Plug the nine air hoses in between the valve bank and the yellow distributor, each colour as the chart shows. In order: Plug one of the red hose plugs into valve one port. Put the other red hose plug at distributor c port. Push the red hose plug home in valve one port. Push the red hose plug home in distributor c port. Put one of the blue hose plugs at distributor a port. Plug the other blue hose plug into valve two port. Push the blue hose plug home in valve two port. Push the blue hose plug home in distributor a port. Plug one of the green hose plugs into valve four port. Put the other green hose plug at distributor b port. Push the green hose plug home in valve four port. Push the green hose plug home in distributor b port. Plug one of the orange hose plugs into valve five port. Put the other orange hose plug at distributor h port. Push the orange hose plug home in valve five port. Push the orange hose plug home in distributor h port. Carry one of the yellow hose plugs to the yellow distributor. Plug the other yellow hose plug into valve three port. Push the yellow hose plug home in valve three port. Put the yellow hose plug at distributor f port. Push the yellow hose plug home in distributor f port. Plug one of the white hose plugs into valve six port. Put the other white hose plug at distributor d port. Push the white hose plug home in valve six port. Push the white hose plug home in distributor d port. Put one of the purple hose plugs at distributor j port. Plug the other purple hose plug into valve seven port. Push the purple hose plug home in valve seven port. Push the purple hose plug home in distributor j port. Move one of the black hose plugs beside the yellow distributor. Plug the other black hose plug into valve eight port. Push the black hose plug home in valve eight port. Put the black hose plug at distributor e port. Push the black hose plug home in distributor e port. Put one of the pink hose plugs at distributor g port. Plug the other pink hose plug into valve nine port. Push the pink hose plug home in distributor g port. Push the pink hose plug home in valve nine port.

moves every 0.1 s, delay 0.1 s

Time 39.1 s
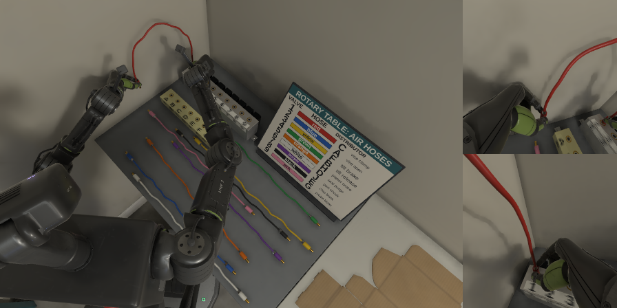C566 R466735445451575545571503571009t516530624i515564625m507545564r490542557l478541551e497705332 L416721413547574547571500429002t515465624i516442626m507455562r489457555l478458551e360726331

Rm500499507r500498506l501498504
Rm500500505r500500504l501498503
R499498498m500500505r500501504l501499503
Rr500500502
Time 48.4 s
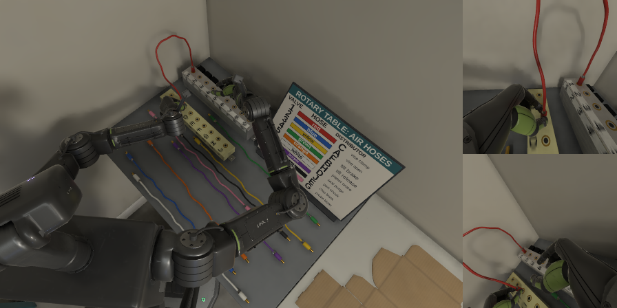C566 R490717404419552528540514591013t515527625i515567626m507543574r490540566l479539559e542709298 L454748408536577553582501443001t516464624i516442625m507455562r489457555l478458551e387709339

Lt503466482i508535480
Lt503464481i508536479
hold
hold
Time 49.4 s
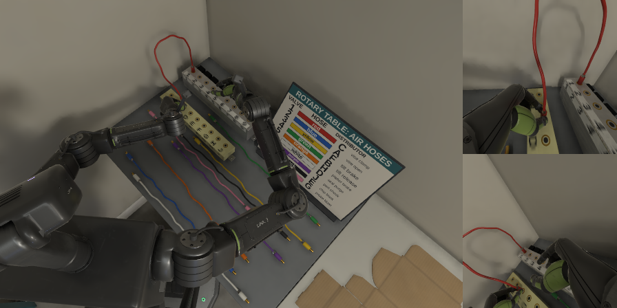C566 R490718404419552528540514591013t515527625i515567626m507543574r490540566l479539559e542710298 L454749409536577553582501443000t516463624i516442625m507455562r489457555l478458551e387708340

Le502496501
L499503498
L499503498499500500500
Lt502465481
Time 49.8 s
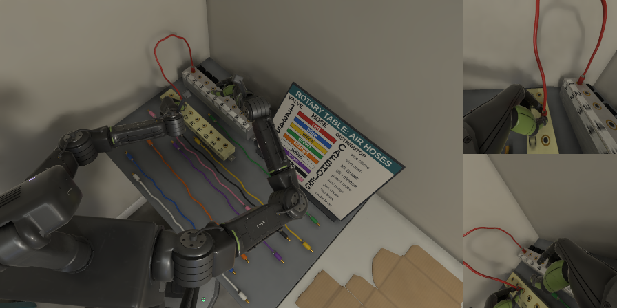C566 R490717404419552528540514591013t515527625i515567626m507543574r490540566l479539559e542709298 L454749408536577553582500443000t516463624i516442625m507455562r489457555l478458551e387707340

L500503499
Lt501476490i505526488
L499502499t500494498i501507498
L498501499t500502500i500499500
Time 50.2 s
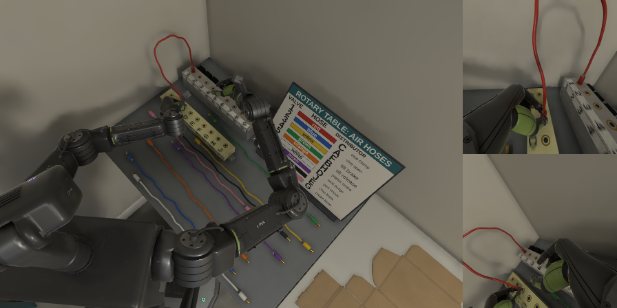C566 R490717404419552528540514591013t515527625i515567626m507543574r490540566l479539559e542709298 L454749408536577553582500443001t516464624i516441626m507455563r489457555l478458551e387707340

L499499499t500503500i500497500
L499495499t499505500i499494500m500500501r500501501l500500501
L498488497t499505500m500501505r500502504l500501504
L497484496i499497500m500501504r501503505l501503504
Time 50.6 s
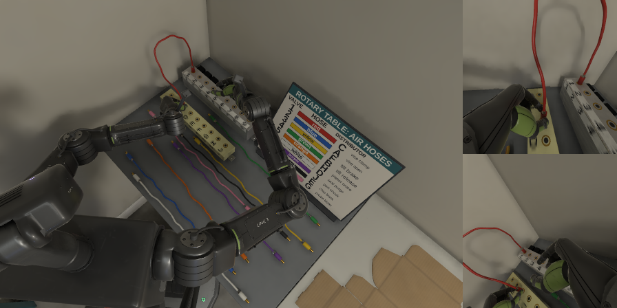C566 R490718405419552528540514591013t515527625i515567626m507543574r490540566l479539559e542709298 L454747408536577552582500443009t516469624i515436626m507455564r490458557l478459552e386706341

Lm500501507r500501506l501501504
Li500501500r500501503
L499499499r500500502l500500502
Lm499500502r500500502l500500502
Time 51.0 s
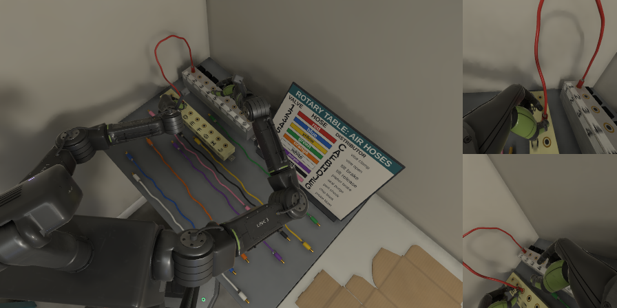C566 R490717405419552528540514591013t515527625i515567626m507543574r490540566l479539559e542709298 L454745408536577552582500443010t516471624i515435626m507456571r490460562l478460556e385705341

L499498500t499496501i501506500m499500504r500500504l501501504
L499499502i501506500
L499498503500500499500t500496500i501507500m500500502
L499497502t500494500i500507500
Lt500494500i500506500
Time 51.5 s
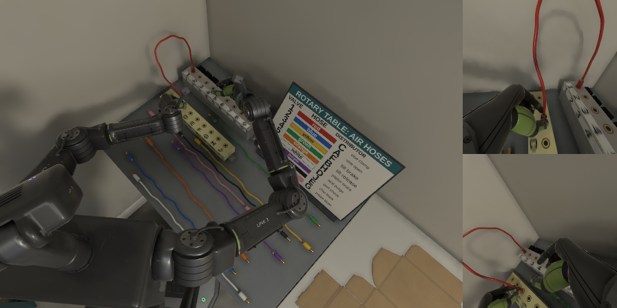C566 R490717405419552528540514591013t515527625i515567626m507543574r490540566l479539559e542709298 L454745409537577552582500443004t515468625i516441626m506457574r490460566l479461560e386705341

Lt500495500i501507499
Lt501491497i502511496l500500499
L499500499t502479492i504523491m500500497r500500497l500500498
L499501499t503469486i506532484l501500497
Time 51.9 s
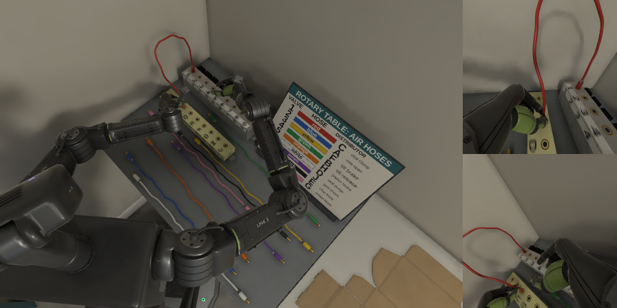C566 R490717405419552528540514591013t515527625i515567626m507543574r490540566l479539559e542709298 L454744409537577552582499443000t515465625i516445626m506457574r490460566l479461560e386705341

L500503498t503469485i506533483m500500497r500500497
L500506498m500500497r500500497l501499497
L500508497m500500497r500500497
L500510497m500500497r500500497l500500498
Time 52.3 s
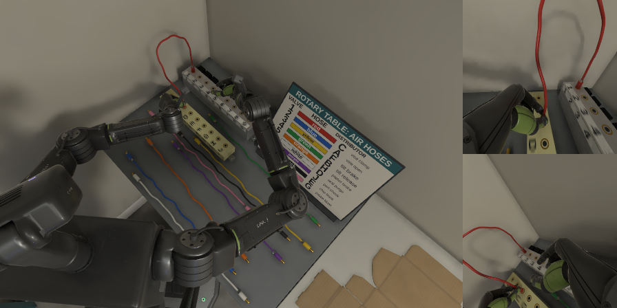C566 R490717404419552528540514591013t515527625i515567626m507543574r490540566l479539559e542709298 L454745409537576553582500443000t516464625i517447626m506456570r490460562l479460556e386706341

L500512497t503468486m500500497r500500497l500500498
L499513498
L499515498m500500497r500499497l500499498
L499516498
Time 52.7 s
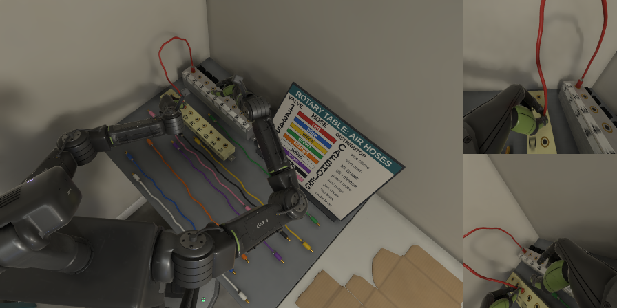C566 R490717404419552528540514591013t515527625i515567626m507543574r490540566l479539559e542709298 L454746408537576553582500443000t516464625i517447626m506456566r490460559l479460553e386707341

L499513497
Lm500499498r500499499l500499499
hold
hold
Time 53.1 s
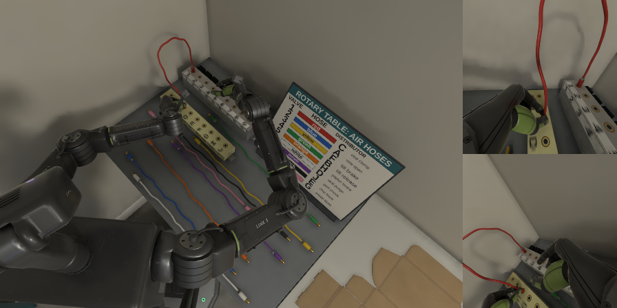C566 R490717404419552528540514591013t515527625i515567626m507543574r490540566l479539559e542709298 L454747408537576554582500443000t517464625i517447626m506456564r490459557l479459552e386707340

Lm500499499r499499499l500499499
hold
R499500498499500499500 L500510498t502472488i505528486m500500501r500499500l501500500
R499500493498500497500 L500505499t500486494i502513494m500501505r500502502l500500502
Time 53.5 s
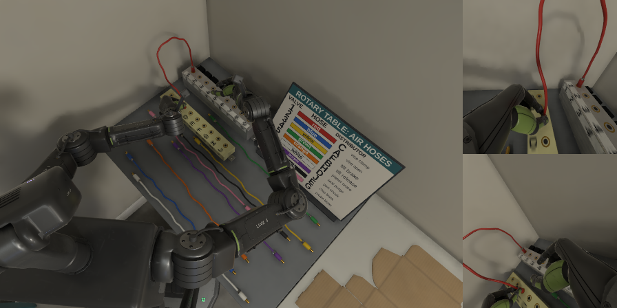C566 R490718404419553527540514590013t515527625i515567626m507543574r490540566l479539559e542709298 L454747408537576554582500443000t517464625i517447626m506455563r490458556l478458551e386707340

R500500489498501494500 L500501499t498503499i498491500m500502510r500502505l501503505e502496501
R500500485497501492500 L499497499t498509500i498486500m500500508r500502509l501502504
R500500483496500492500 L495491494t498510500i498487499m500500506l500501503
R499500482496500492500 L489484485501500499500l500500502
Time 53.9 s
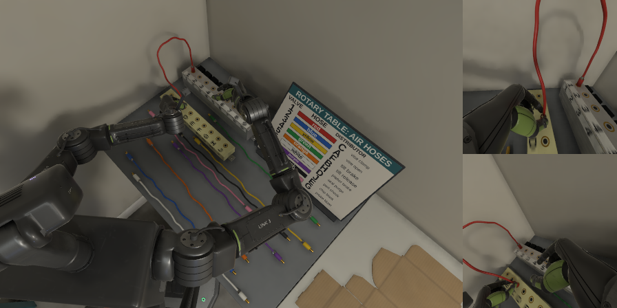C566 R491719399426562526543514589013t515527625i515567626m507543574r490540566l479539559e545707295 L454745408537577552582499443010t515471624i515435626m506456572r490460564l479460556e385706341

R498500481496500492500 L483478476502500499500t500503500i500498499
R499500482496500492500 L479473469502500499500m500500501l500500502e474495505
R500501483495501492500 L479476468501501501500t500499500
R500501483495501492500 L484487471500503505500l500500502
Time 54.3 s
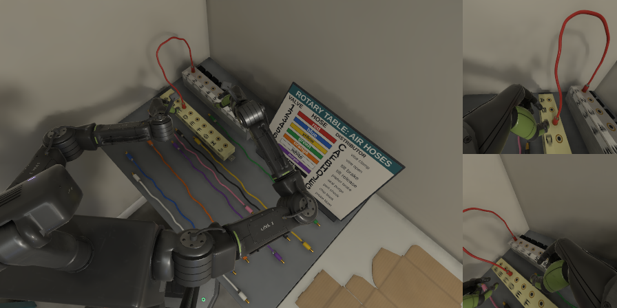C566 R492720391434572522545515588013t515527625i515567626m507543574r490540566l479539559e547704293 L446735396538575554582501442014t515473624i515433625m506456574r490460566l478460558e374704343

R500501483496500492500 L493501479498505510500
R500501483496500492500 L501514490497507513500
R500501483496500492500 L503517498497508515500l501501501
R499501483495500492500 L498510504498509515500e503490503
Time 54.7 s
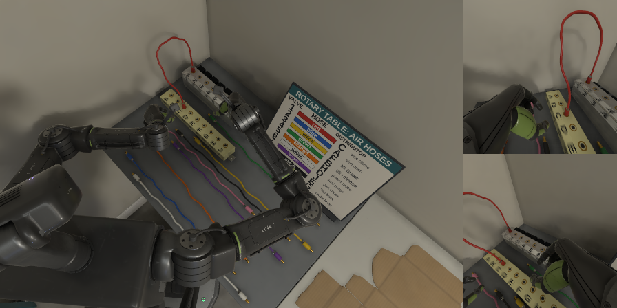C566 R493721383443581518547514587013t515527625i515567626m507543574r490540566l479539559e549701291 L445740390528583548574513434013t515473624i515433625m506456574r490460566l478460559e374704343

R499502483495500492500 L492501507498510514500
R499501483496500491500 L488496509498511513500
R499500483496501491500 L487493510499511513500
R499501483496501492500 L488492510499511514500
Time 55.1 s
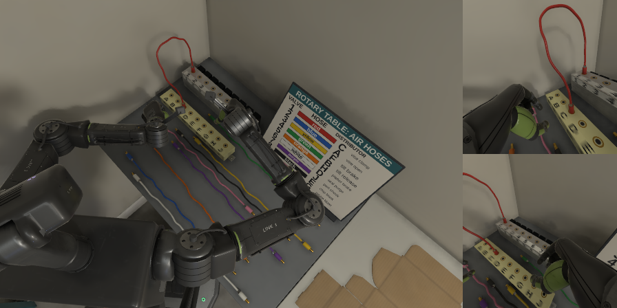C566 R493722376455588513550513586013t515527625i515567626m507543574r490540566l479539559e549699291 L440739394517589542558525423013t515473624i515433625m506456574r490460566l479461560e371698345

R499502485496500493500 L490494508498510512500
R500500488497500495500 L492495506499508509500
R499499493498500497500 L495496503500505506500
R499499496 L497498501
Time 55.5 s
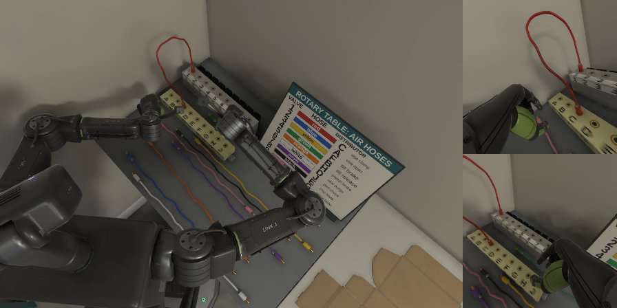C566 R494723371462592509552513585013t515527625i515567626m507543574r490540566l479539559e550698291 L437738397508592538544531416013t515473624i515433625m506456574r490460566l479461560e368694346

hold
hold
hold
B497500499
B488502495
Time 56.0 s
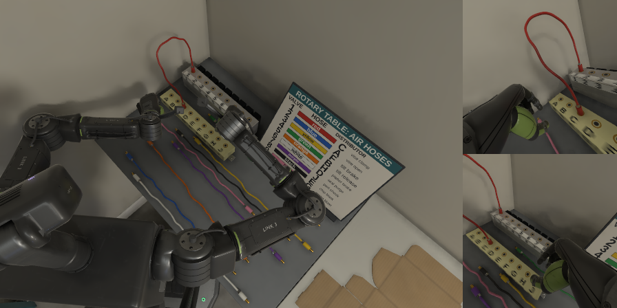C566 R494723371462592509551513585013t515527625i515567626m507543574r490540566l479539559e550698291 L437738397508592538544531416013t515473624i515433625m506456574r490460566l479461560e368694346

B476505490
B464507484
R497496494 B453509480
B445510477
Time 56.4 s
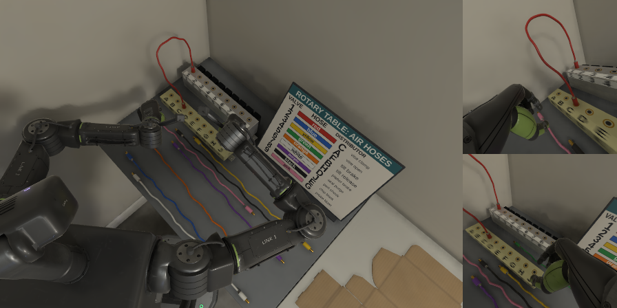C566 R495724360462592509554514583013t515527625i515567626m507543574r490540566l479539559e548698278 L439738388509592538542531415013t515473624i515433625m506456574r490460566l479461560e367693338

B441511476
B440512475
B442512475
B446510476
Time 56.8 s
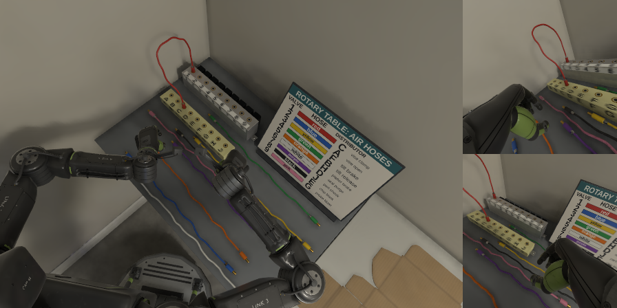C566 R495723324463592513561513578013t515527625i515567626m507543574r490540566l479539559e540698235 L441737357512592538534532412013t515473624i515433625m506456574r490460566l479461560e366694312

B452509479
B461507484
B472505489
B484503493
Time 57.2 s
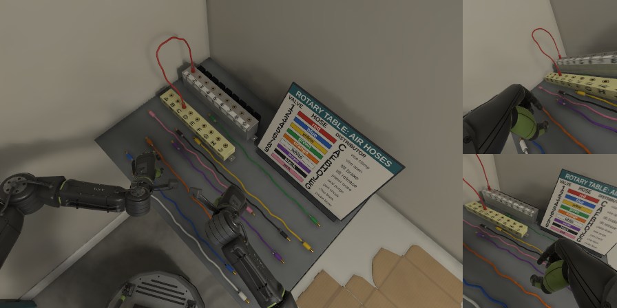C566 R493723301464592515565513575013t515527625i515567626m507543574r490540566l479539559e534698212 L441737336515592537529532410013t515473624i515433625m506456574r490460566l479461560e365694297

R500501503
hold
hold
hold
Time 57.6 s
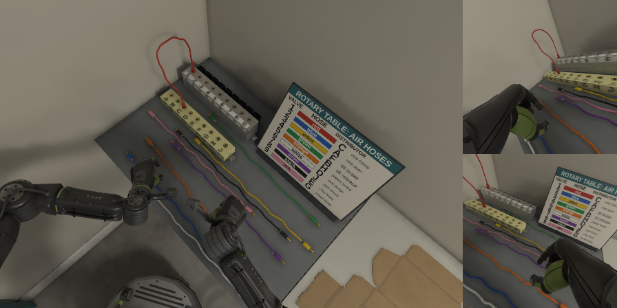C566 R493723299464592515566513574013t515527625i515567626m507543574r490540566l479539559e534698210 L442738335515592536528531409013t515473624i515433625m506456574r490460566l479461560e365694297

hold
hold
hold
hold
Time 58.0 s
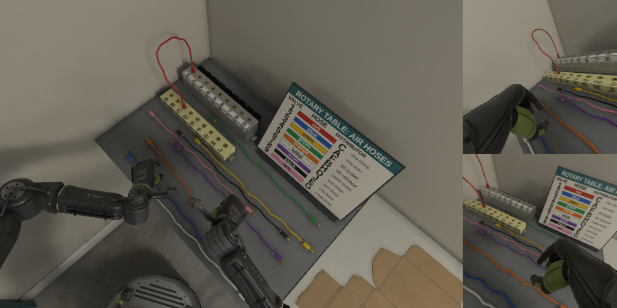C566 R493723298464592515566513574013t515527625i515567626m507543574r490540566l479539559e534698210 L442737334515592537528531409013t515473624i515433625m506456574r490460566l479461560e364694297

hold
hold
R500502494498498497500 L495498501500503503500
R502506489496495493500 L492498504500505507500
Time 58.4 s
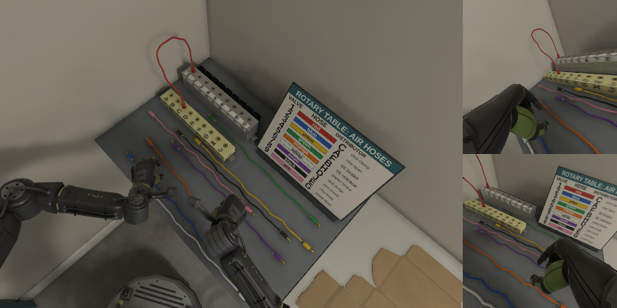C566 R493723298464592515565513574013t515527625i515567626m507543574r490540566l479539559e534698210 L442738335515592536528531409013t515473624i515433625m506456574r490460566l479461560e364693297

R504509487494493491500 L489498507500507511500
R505512485492492489500 L487498508500509513500
R505513483492491488500 L486499509500510513500
R505513483492491488500 L486499509501510513500
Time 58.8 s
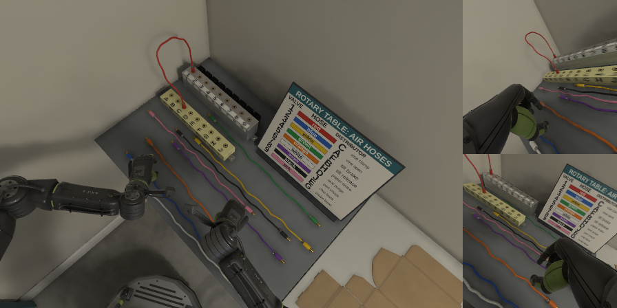C566 R496729292478597502559512580013t515527625i515567626m507543574r490540566l479539559e534697208 L436738338503594535511534407013t515473624i515433625m506456574r490460566l479461560e360689298

R505514483491491488500 L486498508501510514500
R505513483492491488500 L487498508500510514500e493487502
R505513483492491488500 L487499509500510514500e494486502
R505514482491492488500 L486499509500510513500
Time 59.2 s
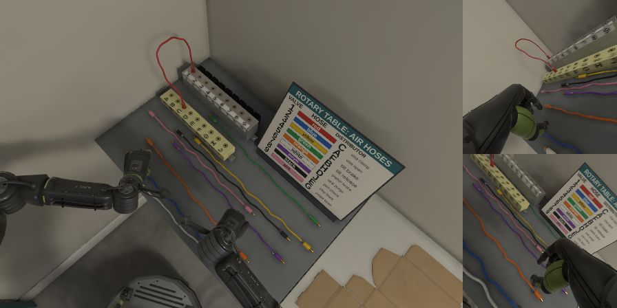C566 R500735284497599488549512586013t515527625i515567626m507543574r490540566l479539559e535697207 L430737342488593536489534407013t515473624i515433625m506456574r490460566l479461560e357684299

R504514482491493488500 L486500508500510513500
R502513483492495487500 L486500508500510513500
R499511484492499486500 L486501508500510514500
R498509485493503485500 L486502508500510514500
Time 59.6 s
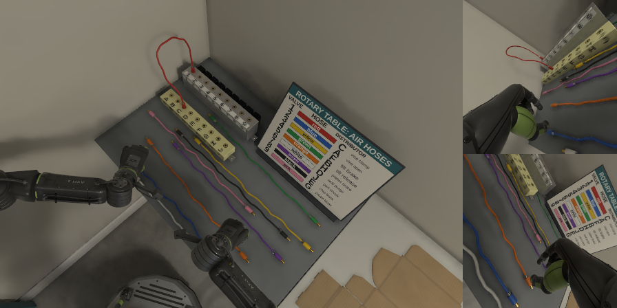C566 R503742276517595476544515589013t515527625i515567626m507543574r490540566l479539559e534699209 L424738346475589538467530410013t515473624i515433625m506456574r490460566l479461560e353680299

R497507487494506485500 L485505508500510513500
R495506489494508486500e491502526 L485507508500509513500
R494504491495507488500e496482528 L486508507500508512500
R495503492496506490500e499465529 L488508506500507510500
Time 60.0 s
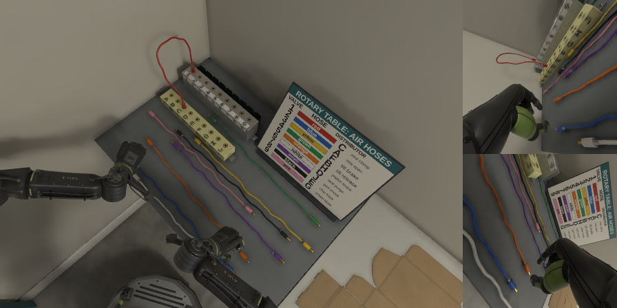C566 R502745270535587465555512583013t515527625i515567626m507543574r490540566l479539559e531698219 L418740350462582543449520416013t515473624i515433625m506456574r490460566l479461560e350678299

R496504491496506491500e496460531 L488508505500506510500
R496504490496507489500e488458538 L486509506500507511500
R497506488495508487500e479461543 L484512507500509512500
R497509488494508486500e474471543 L483516507500510513500
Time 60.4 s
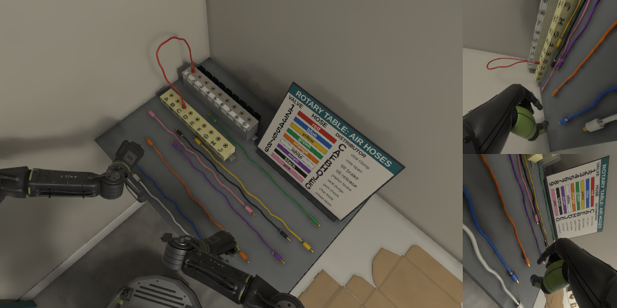C566 R501747266545578457564506577013t515527625i515567626m507543574r490540566l479539559e526681235 L412745354454575547438510423013t515473624i515433625m506456574r490460566l479461560e349678299

R497513489495507487500e472484539 L485519507500509513500
R498518493497505492500e476495528 L491522504500505508500
R499520497e486500516 L498520500
R500514498e492503508 L500514498
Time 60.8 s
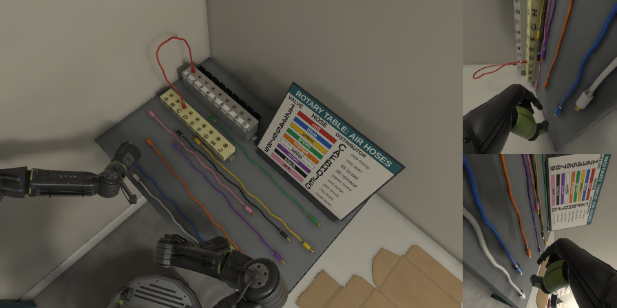C566 R501753262552568448571499570013t515527625i515567626m507543574r490540566l479539559e516677247 L407754357448568552429500429013t515473624i515433625m506456574r490460566l479461560e349682299

hold
hold
hold
R497507496499498500500t500502500i500498500 L500505501500502500500t500499500i499502500
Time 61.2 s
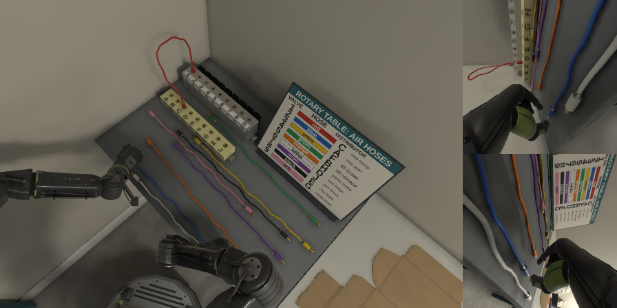C566 R501756262552568448571500570013t515527625i515567626m507543574r490540566l479539559e516677248 L407756356448568552429500429013t515473624i515433625m506456574r490460566l479461560e350682299

R497514493499496500500 L502512502500504500500t501494499i501505499m500500499l500500499
R498515494 L502513501t500499500i500502500m500501500l500499500
R499511498 L500510499t501493499i501506499m500500499r500500499l500500499
R499508499 L500507499t499502501i499499501m500500501r500500501l500500501
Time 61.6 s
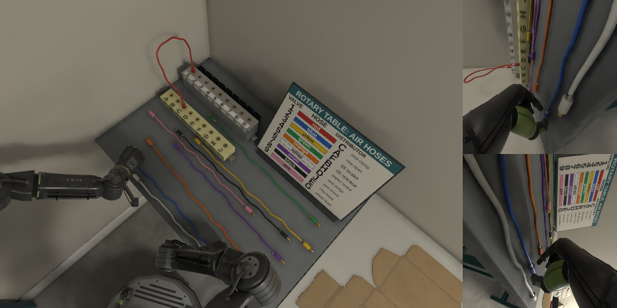C566 R501761260553568449569500573010t515529625i515565626m507543574r490540566l479539559e515681248 L408761357450568553427500432008t515470624i516436625m506457574r490460566l479461559e350686298

R499505499 L500505499t500494499i500504499m500500499r500500499l500500499
L499503499t500504501i499497501m500500501r500500501l500500501
R500502499 Li499496501
R500502499500500501500i500499499 Lt500506501i499495502
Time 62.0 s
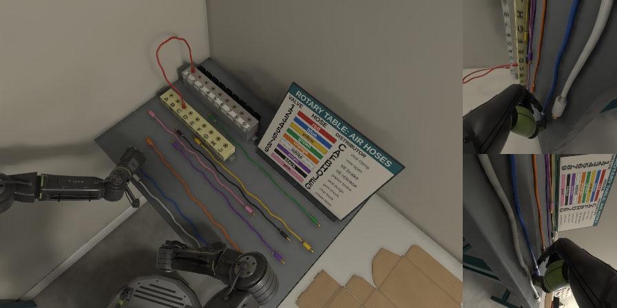C566 R500763260554568450569500573010t514529625i515565626m507543574r490540566l479539559e514682249 L408762357450568554427500432005t514467624i515438624m506457574r490460566l479461559e351687298

Lt501505501
Rt501506500i501494500 L499502499499500500500t501496500i500501501
R499501499i500495500 Lt501494500i500503501
R498500500t501507500i501494500 L499501499t501493500i501504501
